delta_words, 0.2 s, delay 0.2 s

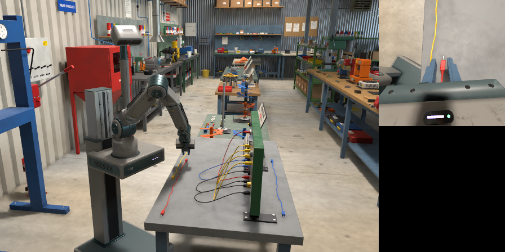R -20 715 1889, 4 82 57, 100 0 -6, 22. Base. Camera 773, 0 28 96, 100 0 0

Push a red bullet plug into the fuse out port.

R down 11 near 1 cw 5 B500500500
